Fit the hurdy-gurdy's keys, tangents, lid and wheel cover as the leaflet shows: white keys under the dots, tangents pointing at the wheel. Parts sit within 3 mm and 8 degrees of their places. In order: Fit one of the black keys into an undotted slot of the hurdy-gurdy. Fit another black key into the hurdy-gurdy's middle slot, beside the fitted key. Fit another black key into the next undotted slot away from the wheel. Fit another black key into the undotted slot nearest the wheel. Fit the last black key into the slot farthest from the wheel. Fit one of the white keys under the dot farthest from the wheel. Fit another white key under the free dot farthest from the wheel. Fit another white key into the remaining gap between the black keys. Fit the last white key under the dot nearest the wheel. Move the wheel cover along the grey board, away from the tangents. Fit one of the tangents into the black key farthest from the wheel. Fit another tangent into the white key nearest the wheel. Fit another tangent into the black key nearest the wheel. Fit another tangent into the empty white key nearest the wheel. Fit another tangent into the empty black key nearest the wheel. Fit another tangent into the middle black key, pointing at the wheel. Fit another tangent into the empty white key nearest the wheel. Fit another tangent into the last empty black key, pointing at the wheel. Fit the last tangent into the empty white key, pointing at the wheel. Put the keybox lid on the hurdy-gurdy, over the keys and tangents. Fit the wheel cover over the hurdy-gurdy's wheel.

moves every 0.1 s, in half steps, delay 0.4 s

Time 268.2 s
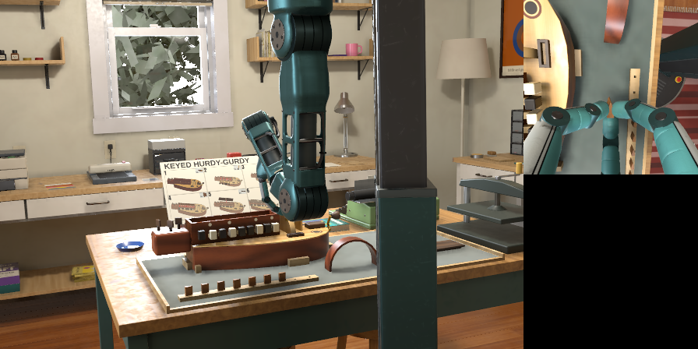C508 R512581640525597500486504401004t500489651i509505651m491505651e522563565

R479494583i490493494m510493494
R485500560i490493494m510493494
R493514532503500502500i490493494m510493494
R499524512502500504500i490493493m510493494
R499520504499500502500i490493493m510493494
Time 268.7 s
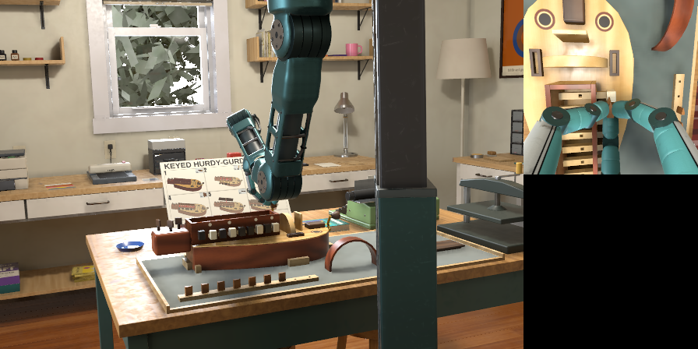C508 R503580671528596499485503401004t500489651i509505651m491505651e511555592

R498508506496500502500i490493494m510493494
Ri490493494m510493494
Ri490492494m510493494
Ri490492494m509493494
R499478504i490492494m509493494
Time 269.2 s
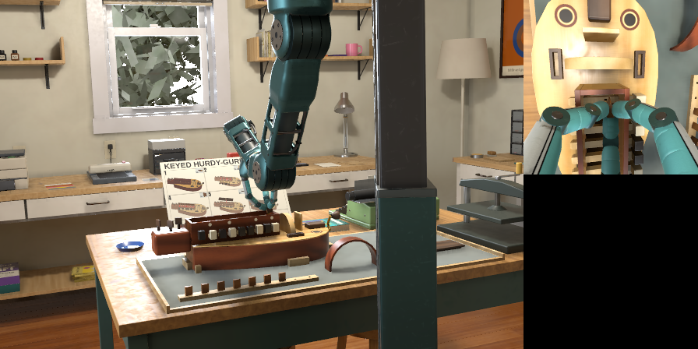C508 R501587679528596494485498401004t500489651i509505651m491505651e508551599

Ri490492493m509492494
Ri490492493m509492494
R498476511i490492493m509492494
R498474511i490492494m509492494
Ri490492494m509492494
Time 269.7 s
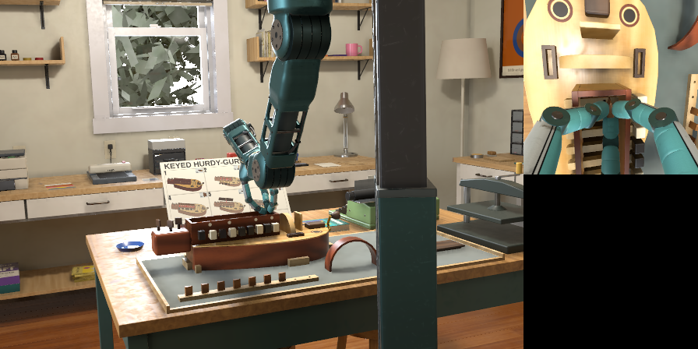C508 R501589679528595490485494401004t500489651i509505651m491505651e508550600

Ri490492494m509492494
R498474506i490492493m509492494
Ri490492493m509492494
R497480508511498502500i490492493m509492494
R497492508516496501500i490492494m509492494
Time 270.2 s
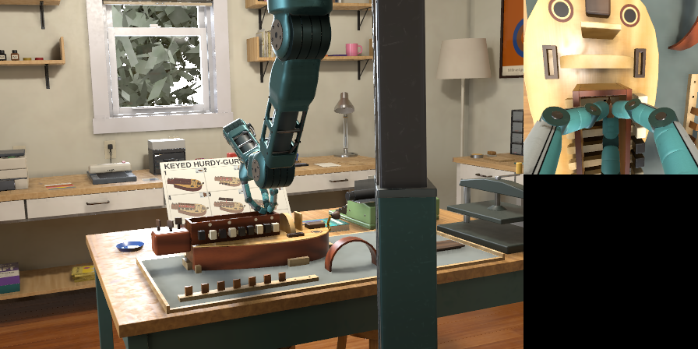C508 R500589679528595490485494401004t500489651i509505651m491505651e508550600

R498498506516496501500i490492494m509492494
R499490504513498502500i490492494m509492494
Ri490492493m509492494
Ri490492493m509492494
Ri490492493m509492494
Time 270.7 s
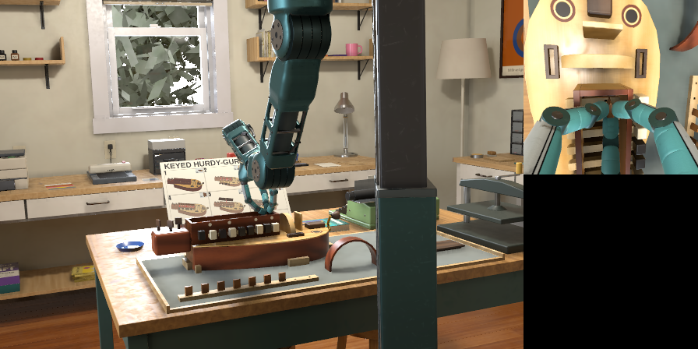C508 R500590679529595493487497401004t500489651i509505651m491505651e508551599

R500480507i490492494m509492494
Ri490492494m509492494
R498482506i490492494m509492494
R498484506i490492493m509492494
R498484506i490492493m509492494
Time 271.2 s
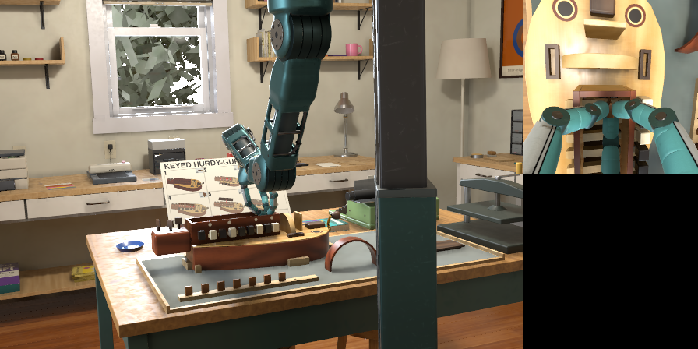C508 R500591679530595495488499401004t500489651i509505651m491505651e508552598

R497486508i490492493m509492494
R497486508t500510495i490492494m509492494
Ri490492494m509492494
Ri491492494m509492494
Ri490492493m509492494
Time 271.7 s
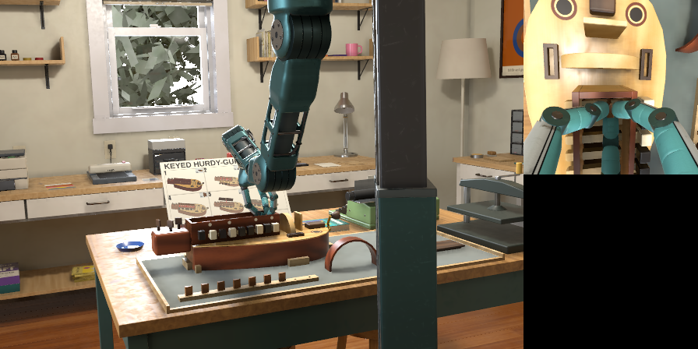C508 R500593679530595495488499401004t500489651i509505651m491505651e509552598

Ri490492493m509492494
R499480504509500504500i491492494m509492494
R499482504511500505500i491492494m509492494
Ri491492494m509491494
R499482504509500504500i491492494m509491494
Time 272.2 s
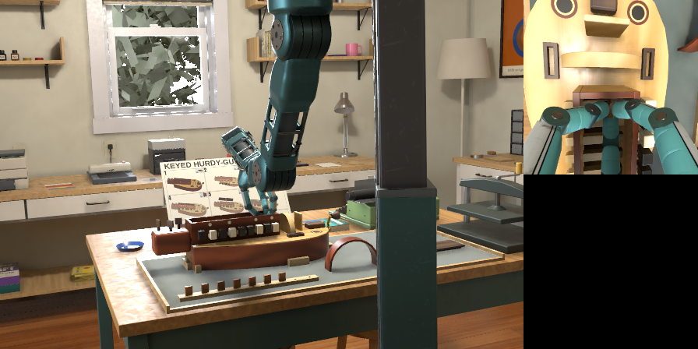C508 R500594679530595495488499401004t500489651i509505651m491505651e508552598

Ri491492494m509491494
Ri491492494m509491494
Ri491492494m509491494
R498478506i491492494m509491494
Ri491492494m508491494
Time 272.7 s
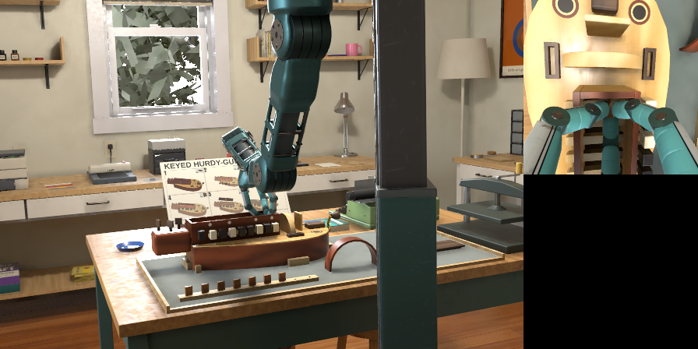C508 R500594680530595496488500401004t500489651i509505651m491505651e509552597

Ri491492494m508491494
Ri491492494m508491494
Rt500507496i494494496m506494496
R501480506t500502499i499499499m501499499
R501482506t500499500i501500500m499500500
Rt500499500i501501500m499501500
R501482503t500498500i502501500m499501500
hold
Ri503502501
Rt500500499i504502501
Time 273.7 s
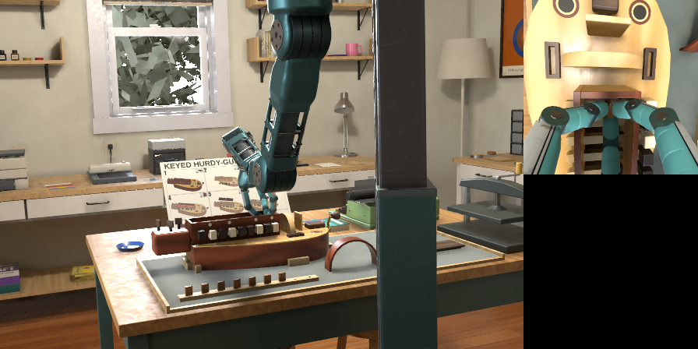C508 R500594680529595496488500401007t500487652i509505651m490506652e509552597

hold
Ri505503502
R499480504
R499478504i506503503
hold
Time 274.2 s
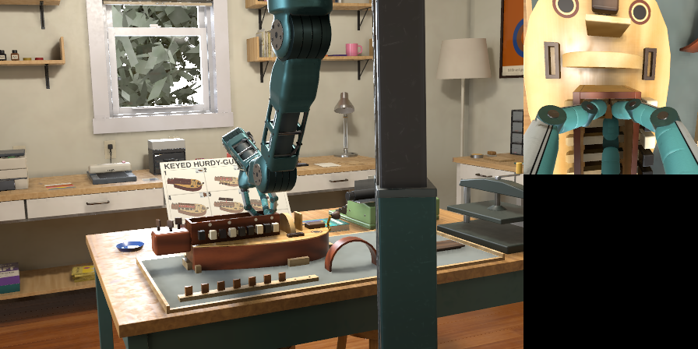C508 R500594680529595496488500401008t500486652i509505650m489506652e509552597

Ri506504503
hold
Ri506504503
Rt500501500i507504503
Rt500499501i508505503m498501500
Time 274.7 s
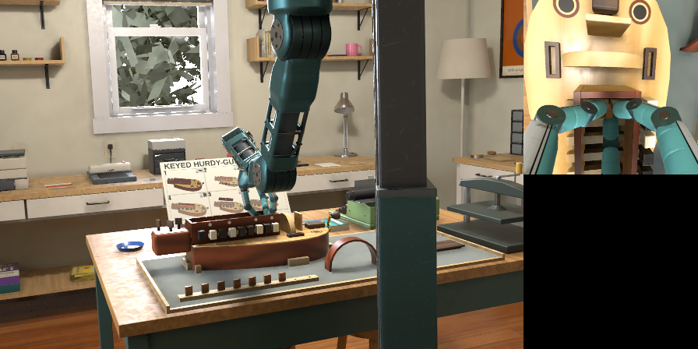C508 R500594680529596496488500401009t500486651i510506650m489506652e509552597

Ri509505503
R503478502t500499500
R503478502
Ri508505503
hold
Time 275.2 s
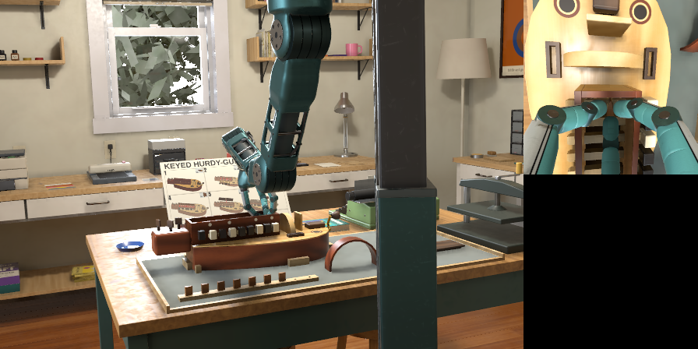C508 R500594680529596497488500401011t500485651i511507651m488507652e509552597

hold
R502470501
R503458499
R502454501
R501454503i505503501
Ri502501500
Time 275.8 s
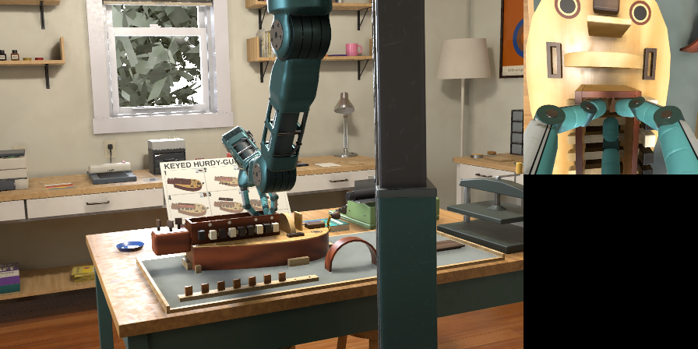C508 R500593680529596497488500401013t500485651i513507651m487507652e509552597

R498472506t500499501i497498499m499501500
Rt500498501i496497499m498501500
hold
Rt500498501i499499500m498501501
R502474494m498501501
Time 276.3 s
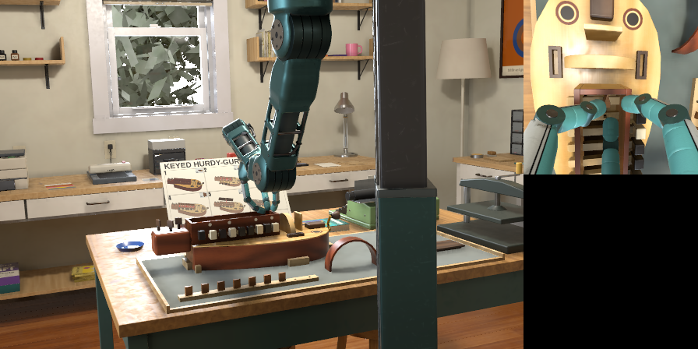C508 R500588679529596496488500401018t500485651i520511653m487507652e509552598

R505470479t500498500
R506482453505500503500
R509498426501498506500
R515514401498498506500
R516520385497498508500
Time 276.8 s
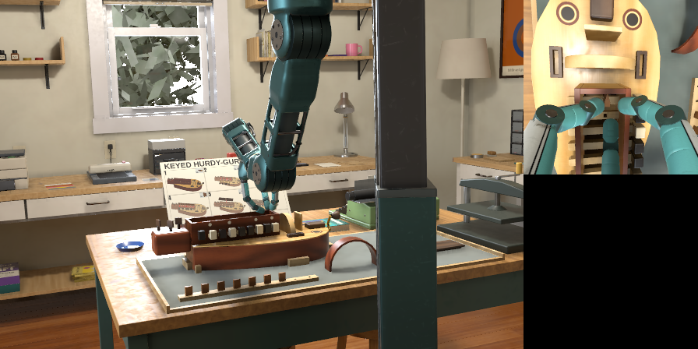C508 R500587678529596497488500401019t500482653i516509653m485509652e509552597

R519524377498498511500
R519528377495498511500
R519534374493500510500
R518534376493500510500
R515536387494498508500
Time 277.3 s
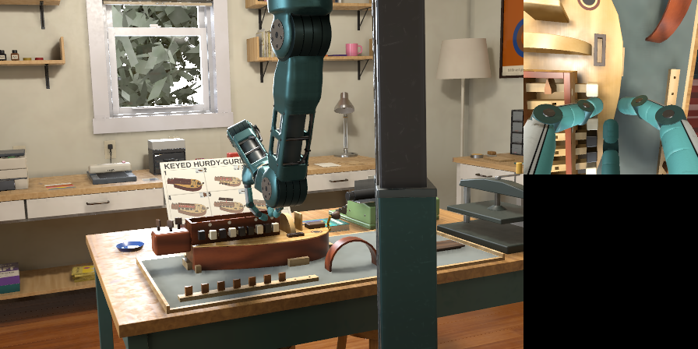C508 R503589660526596495489498401021t500481652i516509653m484509653e515560580

R515540404495498507500
R511546432
R506552460498500503500
R501552484
R502546494
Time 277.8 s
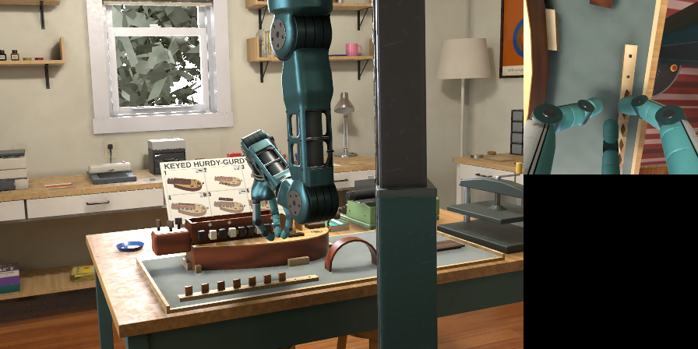C508 R507596625516598492491494401021t500481652i516509653m484509653e529562551

R502528497
hold
hold
hold
hold
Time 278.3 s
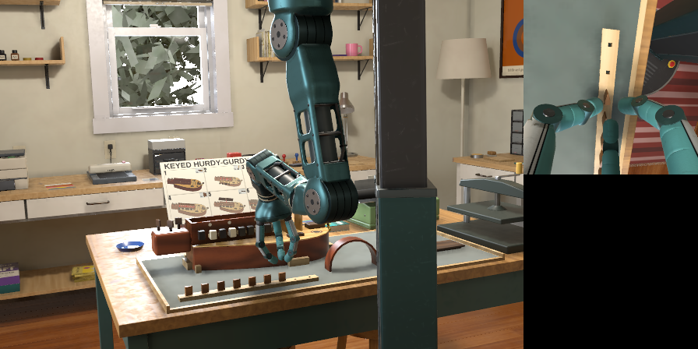C508 R508608616514599491492492401021t500481652i516509653m484509653e535560541

hold
R501506496
R502508494
R502508494
hold
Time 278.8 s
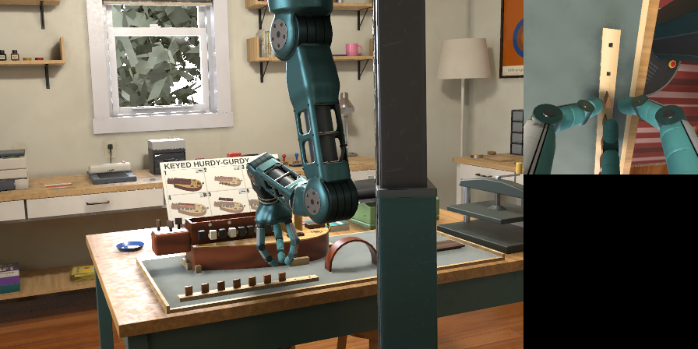C508 R508609616514599491492492401021t500481652i516509653m484509653e535560540

hold
R501522496
R500540493501502498500
R500540493
R502528494
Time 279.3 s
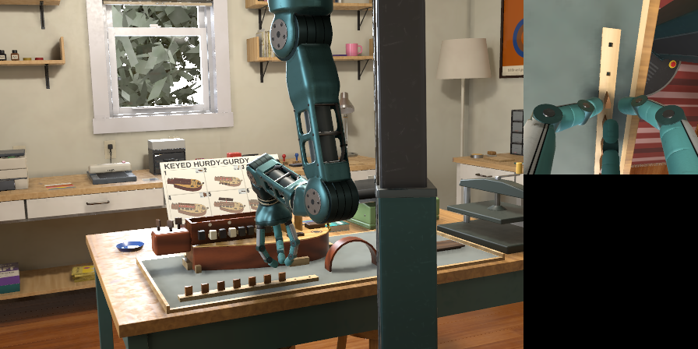C508 R508609616514599491492492401021t500481652i516509653m484509653e535560540

R501516496
hold
Rm496502501
Rt500503500i497498499m499500501
Rt500505500i495497499m502499501
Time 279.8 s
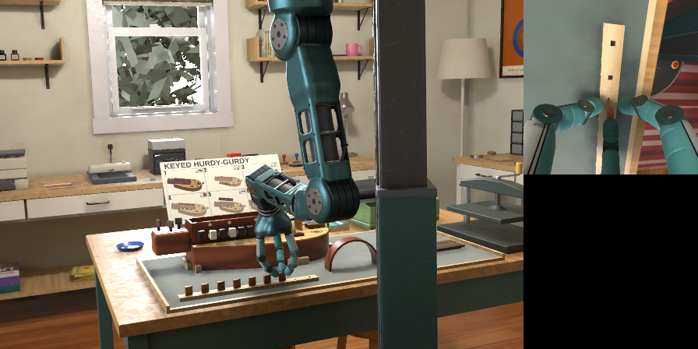C508 R508616616515598491491492401019t500481652i516509653m486508652e536560540

Ri495497500
Rt500505500i496498500m502499501
Rt500502499i499499499m501500500
Rt500505498i494496497m506497498
Rt500507497i491495495m509495495
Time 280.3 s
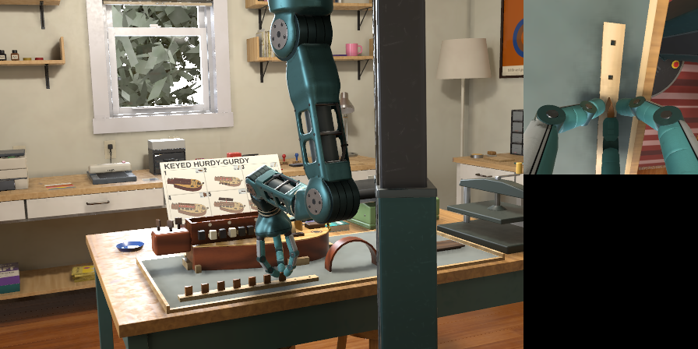C508 R508616616515599491491492401012t500485652i513507652m489507652e536560540

Rt500507497
hold
hold
R503492495t500507497i491495495m508495495
R503478495
R502460494
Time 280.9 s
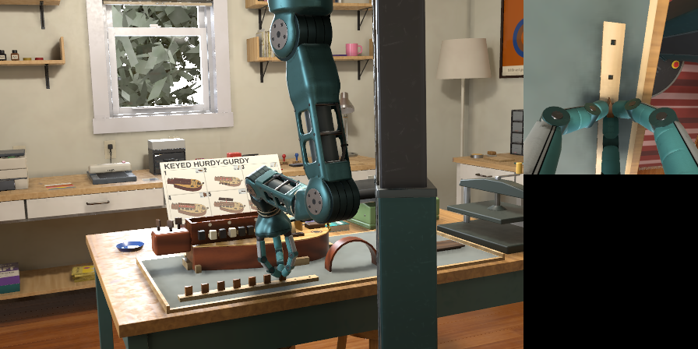C508 R508616616515598491491492401005t500489652i509505651m491505651e536560540

R501444496t500507496m509495495
R501424496t500508496
R499408497i489494494m510494494
R499410504499500497500t500509495i489493493m511494493
R496422517
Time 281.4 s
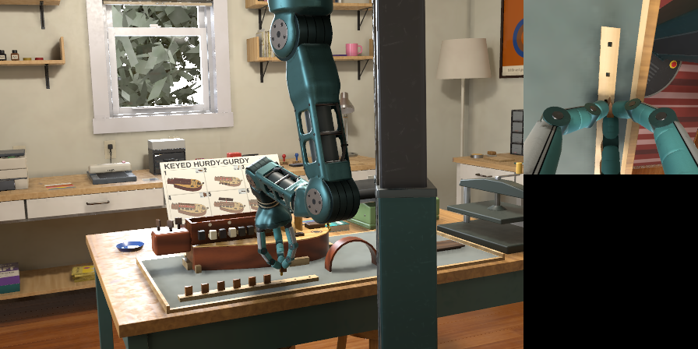C508 R508609616515599491491492401004t500489652i509505651m492505651e536560540

R491440538499502494500
R487456561499504494500
R481476584500504493500
R478490602500502490500
R477498615500502490500
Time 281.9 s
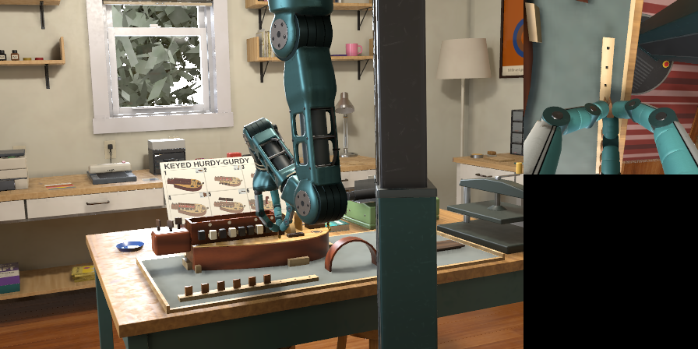C508 R507586619516598492491493401004t500489651i509505651m492505651e531562548

R474500623501504491500
R472500624503504492500
R474494623506502495500
R475490609509502497500
R481492591
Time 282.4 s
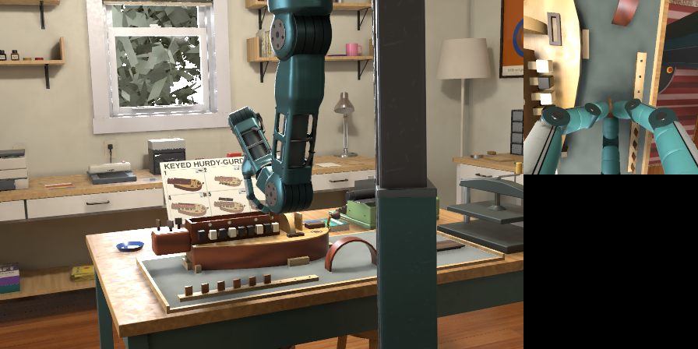C508 R502581646523597490488492401004t500489651i509505651m492505651e516561575

R488504560509500501500
R493512532
R495522514
R497522508
R499508504
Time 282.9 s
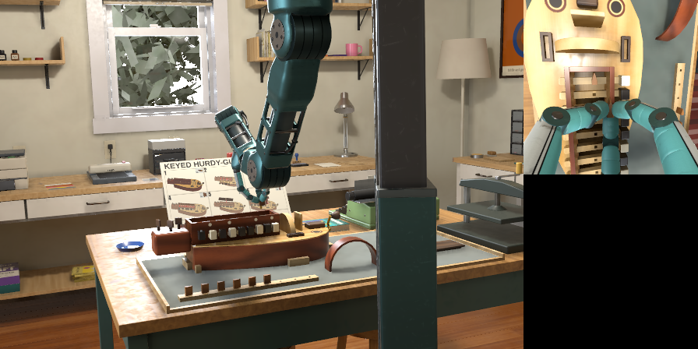C508 R495580675528596490485494401004t500489651i509505651m492505651e505550599

hold
hold
hold
hold
Ri490493494
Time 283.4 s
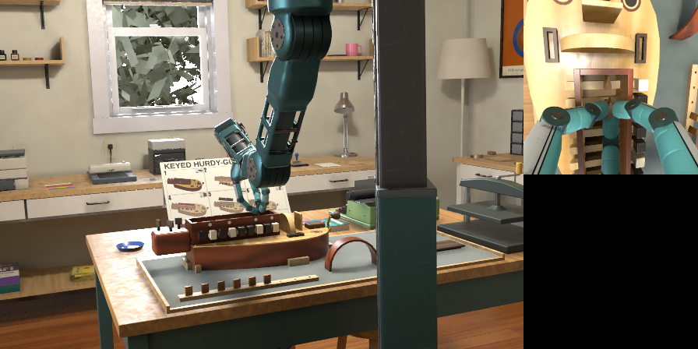C508 R495589678529595490485494401004t500489651i509505651m492505651e505550600

R497474508
R496470509
hold
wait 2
R501482506515496506500
R503490502523494506500
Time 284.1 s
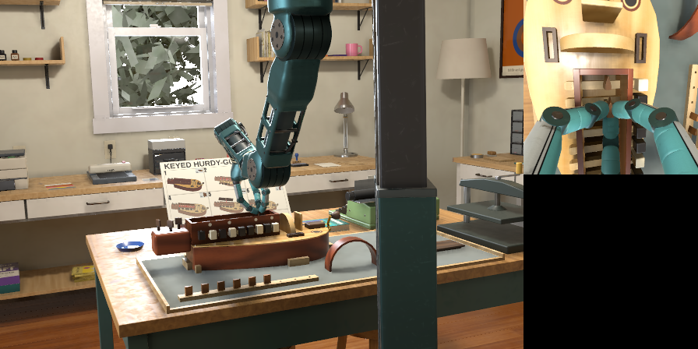C508 R494588678529595490485494401004t500489651i509505651m492505651e505550600

R502494501521494505500
R499496502515496506500
R498492503511498505500
hold
hold
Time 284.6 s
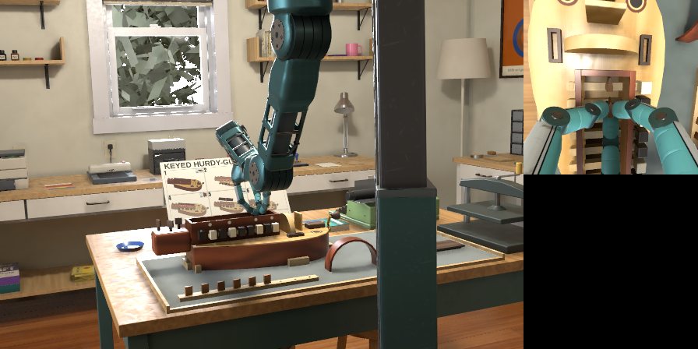C508 R495590677528596497488500401004t500489651i509505651m492505651e507552597

hold
hold
Ri490493494m510493493
R501482503i490493494m510493493
R501484503i490493494m510493493
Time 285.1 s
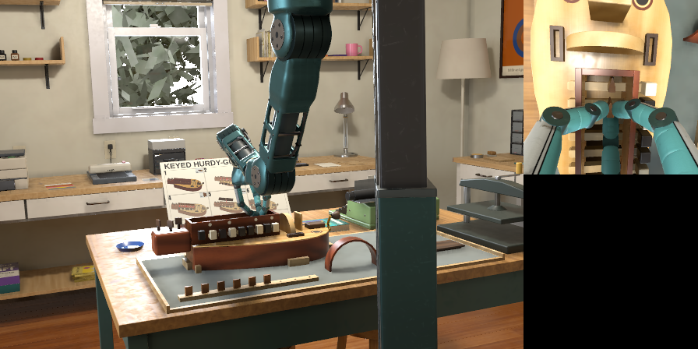C508 R495591678527596500490503401004t500489651i509505651m492505651e508553595

Ri490493494m510493494
Ri490493494m510493494
Ri490493494
Ri491493494m510493493
Ri491493494m510493493
R499484504i491493494m510493493
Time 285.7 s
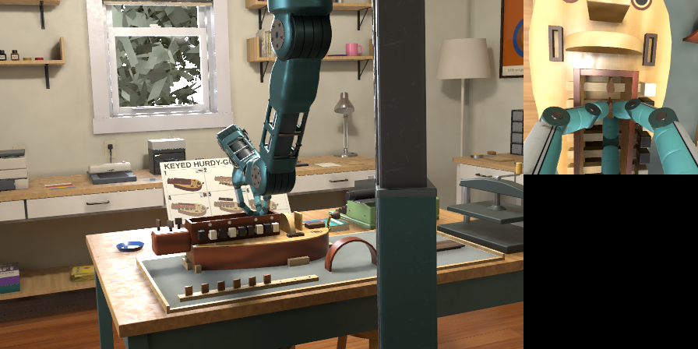C508 R495592677527596500490503401004t500489651i509505651m492505651e508553594

R499486504i491493494m510493493
R499488504i491493494m510493494
R498490503i491493494m510493494
R498492503i491493494m510493494
R499490504i491493494m510493493
R501488503i491493494m510493493
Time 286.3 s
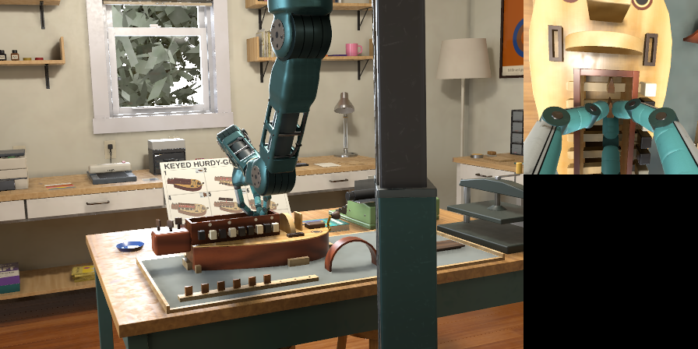C508 R495592677527596500490503401004t500489651i509505651m492505651e508553594

Ri491493494m510493493
Ri491493495m510493494
Ri491493495m510493494
Ri491493495m510493494
R499486504506504502500i491493494m510493493
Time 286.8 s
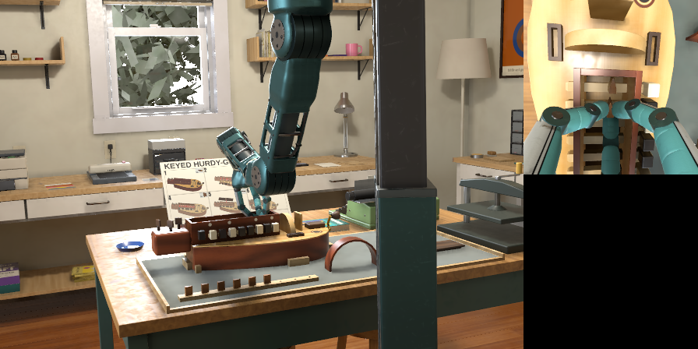C508 R495593677527596500490503401004t500489651i509505651m492505651e508553594

Ri491493494m510493493
R498486503505502503500i491493494m510493493
Ri491493495m510493494
Ri491493495m510493494
Ri492493495m510493494
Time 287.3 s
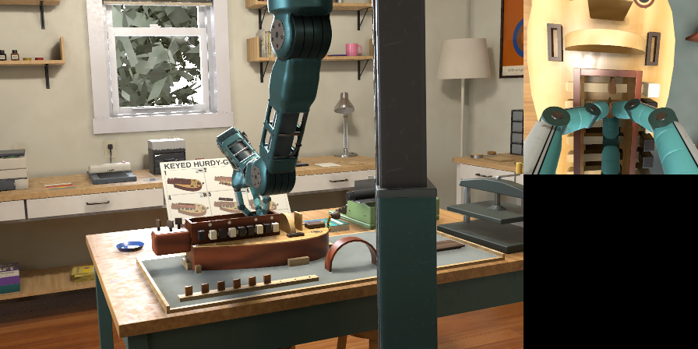C508 R495593678527596500489503401004t500489651i509505651m492505651e508553595

R499486502508500503500i491493494m510492493
R500486500510500500500i491493494m510492493
R498486499i492493494m510492493
Rt500510495i492493495m510492493
Ri492493495m510492493
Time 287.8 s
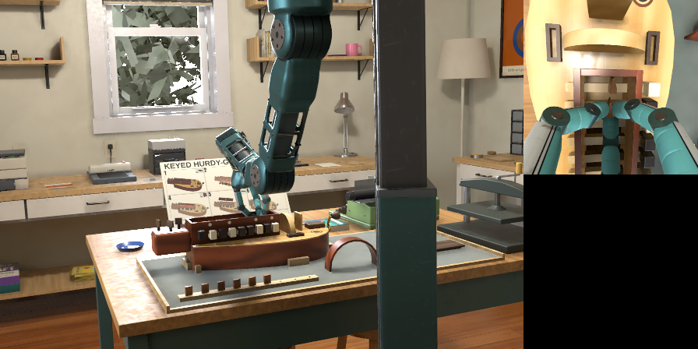C508 R495594678528596499488502401004t500489651i509505651m492505651e507553595

R500486500i492493495m510492493
Ri492493495m510492494
R498480503508500503500i492493495m510492494
Ri492493495m510492493
Ri492492495m510492493
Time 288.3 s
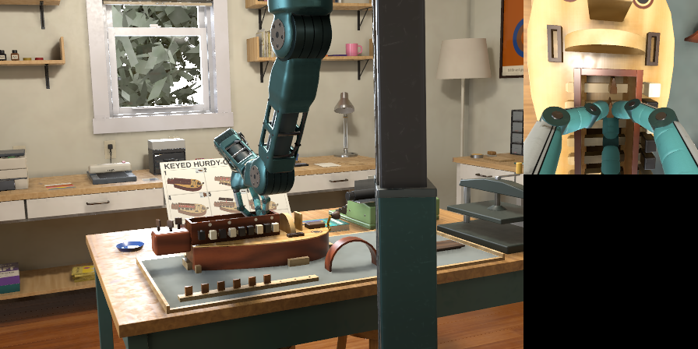C508 R495594678529596500489504401004t500489651i509505651m492505651e507553594

Ri491492494m510492493
Ri491492494m510492493
Ri492492494m510492493
Ri492492494m510492493
Ri492492495m510492493
Rt500507497i494495497m507494496
R501484503t500502499i498498499m502498499
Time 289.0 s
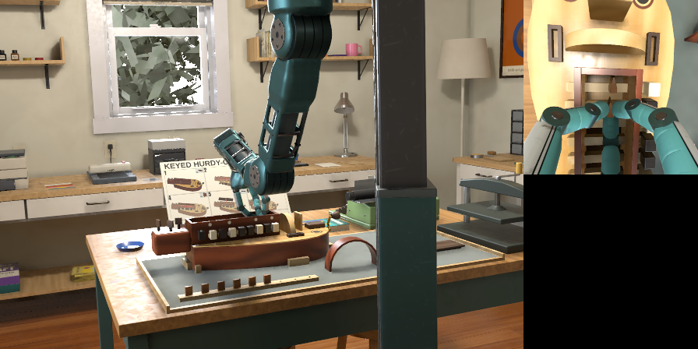C508 R494594678530596500489504401004t500489651i509505651m492505651e507553594

R500486500507502505500t500499500i501500500m499500500
Rt500499500i501501500m499501500
Rt500499500i502501500m499501500
R500486500t500499499i503502500m499501499
hold
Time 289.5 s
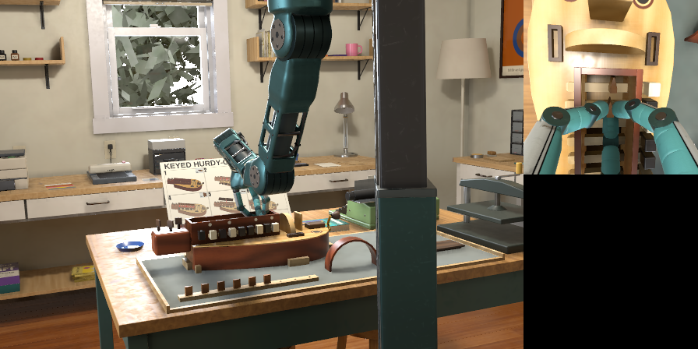C508 R494594678529596500489504401005t500488652i509505651m491505651e507553594

R500486500i504502501
Ri505503502
hold
R500484500i506503503
hold
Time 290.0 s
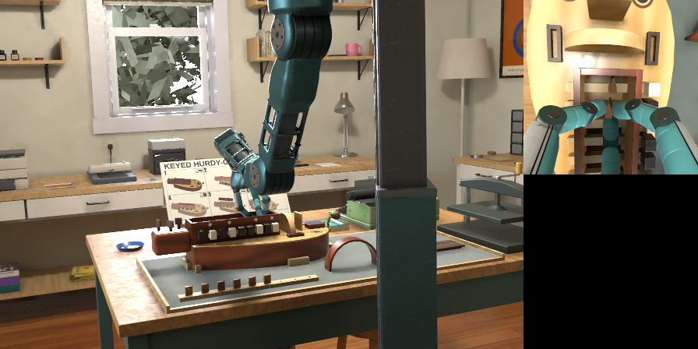C508 R495594678529596500488504401008t500485652i509505650m489506651e507553594

R500482500i507504503
Ri507504503
Ri507504503
Ri507504503
Ri508504503
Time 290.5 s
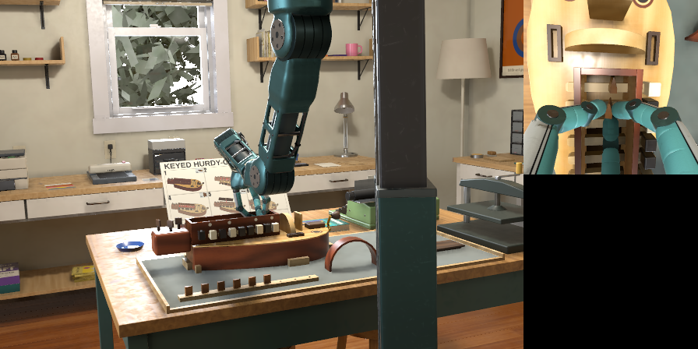C508 R494594678529596500488504401009t500485651i509505650m489506651e507553594

Ri508505504
R499480504508500503500
Ri508505504
hold
R502482501
